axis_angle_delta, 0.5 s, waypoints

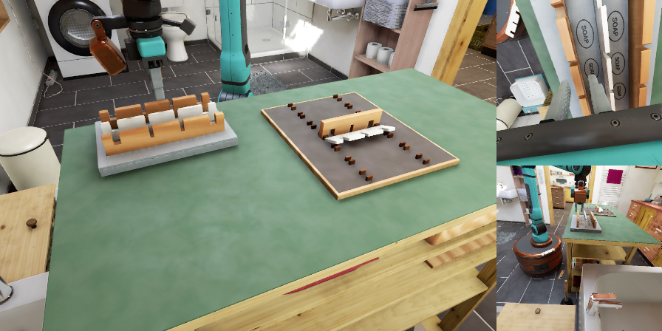R 620 -124 956, 0 0 -100, 90 44 0, 28. Base. Camera 1261 112 1253, -79 -4 -62, -5 100 0

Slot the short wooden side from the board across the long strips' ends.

position: 1.2 20.0 1.4; rotation: -0.13 -0.03 -0.99 0.9
